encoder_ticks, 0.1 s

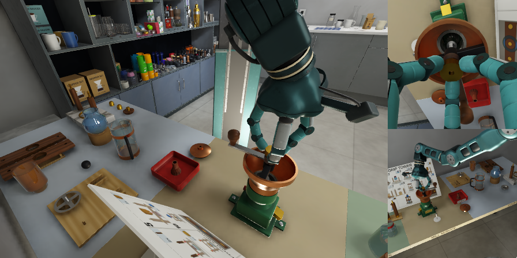R joints 3 46 44 38 -103 74, 591 37 213, 0 0 -100, 30 -95 0, 22, tips 0 -20 150, 16 9 151, -17 10 151. Torso joints 836. Base. Camera 873 -66 447, -81 -15 -56, -16 99 -3
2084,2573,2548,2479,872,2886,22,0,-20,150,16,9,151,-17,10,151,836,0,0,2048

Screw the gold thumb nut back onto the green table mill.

2090,2476,2736,2500,989,3175,7,0,-10,146,2,1,144,-2,1,143,836,0,0,2048
